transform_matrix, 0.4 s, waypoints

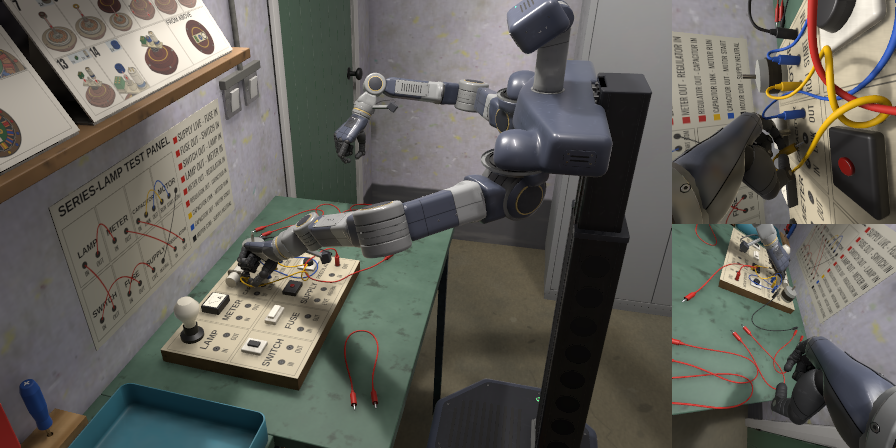R 556 -260 159, 0 0 -100, 50 87 0, 10, tips 18 29 106, 18 64 108, 6 43 74, -10 40 66, -21 39 60. L 677 272 58, 49 53 -69, -73 68 0, 0, tips 17 -37 105, 20 -57 107, 7 -45 62, -10 -43 56, -22 -41 51. Base. Camera 80 1294 874, 29 -82 -50, -95 -30 -5
right matrix: -0.865 0.501 0.003 0.556 0.501 0.865 0.001 -0.260 -0.002 0.002 -1.000 0.159; gripper: 0.010; thumb: 0.018 0.029 0.106; index: 0.018 0.064 0.108; middle: 0.006 0.043 0.074; ring: -0.010 0.040 0.066; little: -0.021 0.039 0.060
left matrix: -0.473 -0.734 0.487 0.677 -0.509 0.679 0.529 0.272 -0.719 0.002 -0.695 0.058; gripper: 0.000; thumb: 0.017 -0.037 0.105; index: 0.020 -0.057 0.107; middle: 0.007 -0.045 0.062; ring: -0.010 -0.043 0.056; little: -0.022 -0.041 0.051
base: 0.000 0.000 0.000

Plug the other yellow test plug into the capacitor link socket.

right matrix: -0.865 0.501 0.003 0.556 0.501 0.865 0.001 -0.260 -0.002 0.002 -1.000 0.160; thumb: 0.017 0.029 0.105; index: 0.017 0.064 0.108; middle: 0.006 0.043 0.073
left matrix: -0.472 -0.734 0.489 0.677 -0.508 0.680 0.530 0.267 -0.721 0.002 -0.693 0.057; thumb: 0.019 -0.051 0.097; index: 0.021 -0.043 0.098; ring: -0.010 -0.043 0.055; little: -0.021 -0.041 0.051
